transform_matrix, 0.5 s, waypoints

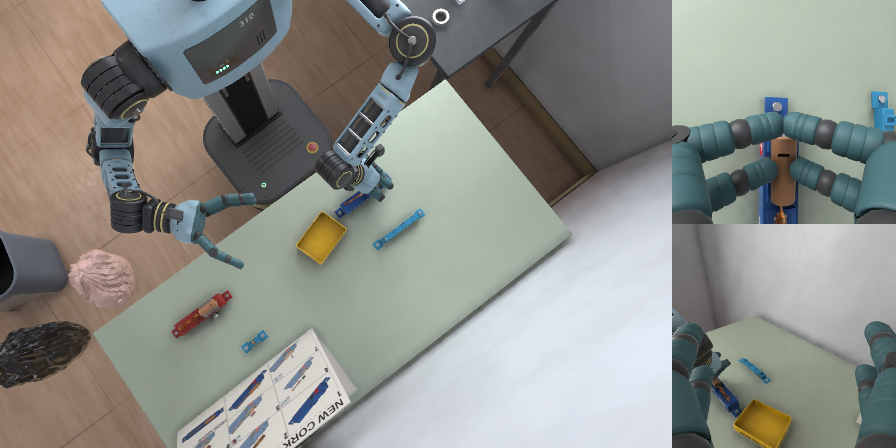R 424 -222 330, 74 67 -8, 67 -74 4, 112, tips 19 -66 131, 19 66 131, -19 66 131, -19 -66 131. L 477 120 46, 25 49 -84, 96 -3 27, 0, tips 19 6 109, 19 -7 109, -19 -12 110, -19 12 110. Base. Camera 625 -145 1221, -11 8 -99, 62 78 0
right matrix: 0.038 0.672 0.740 0.424 0.083 -0.740 0.667 -0.222 0.996 0.036 -0.084 0.330; gripper: 0.112; thumb: 0.019 -0.066 0.131; index: 0.019 0.066 0.131; middle: -0.019 0.066 0.131; ring: -0.019 -0.066 0.131
left matrix: -0.107 0.962 0.253 0.477 0.873 -0.031 0.486 0.120 0.475 0.273 -0.837 0.046; gripper: 0.000; thumb: 0.019 0.006 0.109; index: 0.019 -0.007 0.109; middle: -0.019 -0.012 0.110; ring: -0.019 0.012 0.110
base: 0.000 0.000 0.000

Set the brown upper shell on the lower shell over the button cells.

right matrix: 0.040 0.672 0.740 0.424 0.084 -0.740 0.668 -0.222 0.996 0.035 -0.086 0.330
left matrix: 0.027 1.000 -0.003 0.482 0.868 -0.022 0.496 0.119 0.496 -0.016 -0.868 0.046; thumb: 0.019 0.004 0.107; index: 0.019 -0.005 0.108; middle: -0.019 -0.008 0.107; ring: -0.019 0.007 0.108
